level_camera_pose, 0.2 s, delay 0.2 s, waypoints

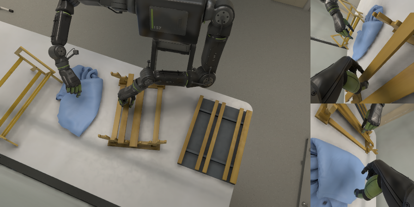R -446 1158 644, -27 90 -34, 79 0 -62, 34, tips 15 13 125, 15 80 125, 6 43 75, -10 40 67, -21 39 60. L -164 1179 575, -7 91 -41, 100 4 -9, 14, tips 15 -27 124, 16 -66 125, 7 -45 63, -10 -43 56, -22 -42 51. Base. Camera 2009, -1 90 44, 100 1 0
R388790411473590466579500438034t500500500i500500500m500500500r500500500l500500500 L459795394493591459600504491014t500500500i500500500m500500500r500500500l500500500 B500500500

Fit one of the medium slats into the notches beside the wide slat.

R388790411473590467579501438033r500500499l500500499 L460798394492589456599504490000t501483495i501516495r500501500l501501501
